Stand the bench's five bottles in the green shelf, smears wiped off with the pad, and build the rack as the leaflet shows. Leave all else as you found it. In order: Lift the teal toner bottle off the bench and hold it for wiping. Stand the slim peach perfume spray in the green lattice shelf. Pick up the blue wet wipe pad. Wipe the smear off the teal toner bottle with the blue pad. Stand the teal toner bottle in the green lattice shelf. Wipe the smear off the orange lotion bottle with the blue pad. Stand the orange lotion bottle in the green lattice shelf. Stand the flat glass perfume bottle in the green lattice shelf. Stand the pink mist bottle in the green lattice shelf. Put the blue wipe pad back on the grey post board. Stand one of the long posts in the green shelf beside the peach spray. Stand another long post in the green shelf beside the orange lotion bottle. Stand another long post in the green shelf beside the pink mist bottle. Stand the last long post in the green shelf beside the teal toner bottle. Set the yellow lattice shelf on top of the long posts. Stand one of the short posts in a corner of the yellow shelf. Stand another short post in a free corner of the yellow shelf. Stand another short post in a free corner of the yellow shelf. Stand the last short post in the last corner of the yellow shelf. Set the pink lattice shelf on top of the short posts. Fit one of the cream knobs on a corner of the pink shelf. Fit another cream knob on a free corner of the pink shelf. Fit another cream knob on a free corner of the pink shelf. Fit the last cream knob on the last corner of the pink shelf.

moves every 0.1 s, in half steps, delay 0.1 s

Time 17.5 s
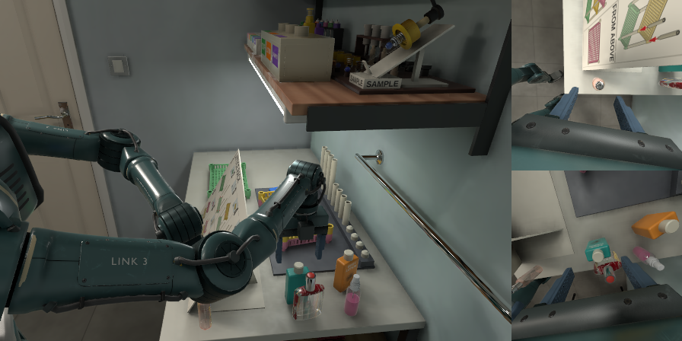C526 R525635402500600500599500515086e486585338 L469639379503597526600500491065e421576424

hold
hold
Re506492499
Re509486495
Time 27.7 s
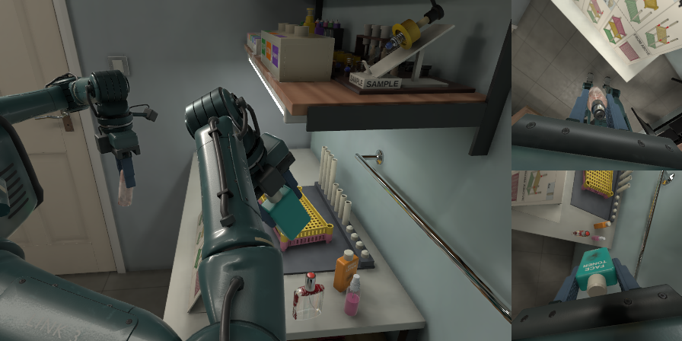C526 R511578367546583533567444548056e496562281 L427593414500600500561500420029e377554469

R501448466
hold
hold
R502500501 L502500501
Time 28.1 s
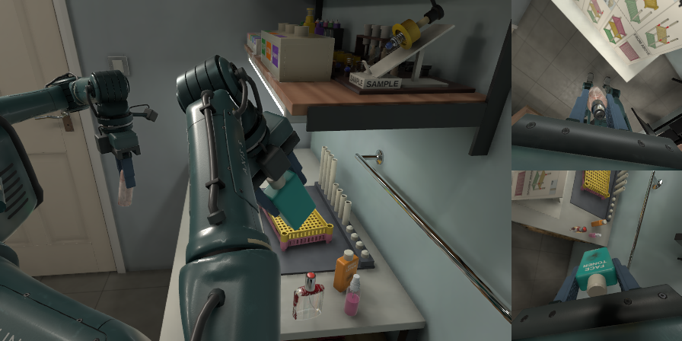C526 R512569360546582535564442550056e494558274 L427593414500600500561500420029e377554469

hold
hold
B500501499
B500504495
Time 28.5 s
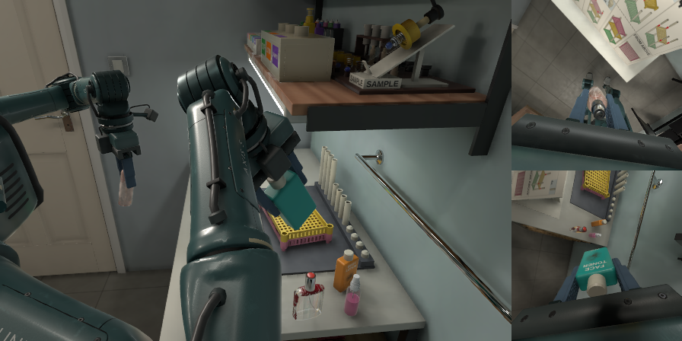C526 R512569360546582535565443550056e494558274 L427593414500600500561500421029e377554469

B501509490
B501514484
B501518479
B502521474
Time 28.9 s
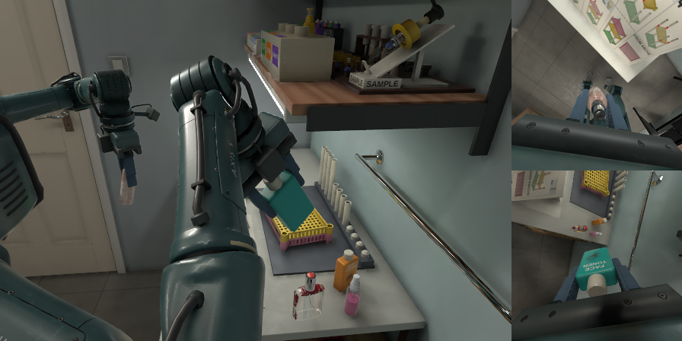C526 R509569359547582533567443547056e488558274 L427593417500600500557500418029e380554473

B503525470
B503529466
B503532463
B503534460
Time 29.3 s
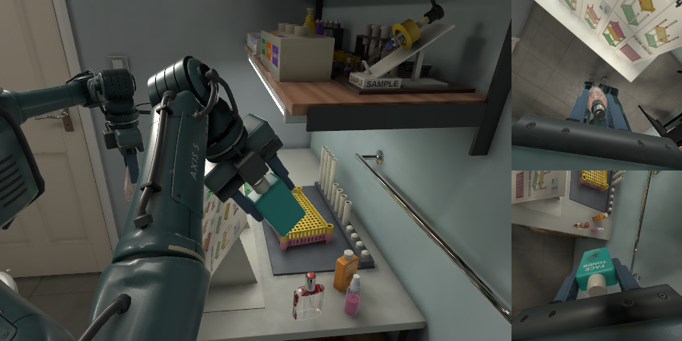C526 R505569357550582529571443541056e478558273 L428593421500600500550500413029e385554480

B504535457
B504537456
B504538455
B504538455
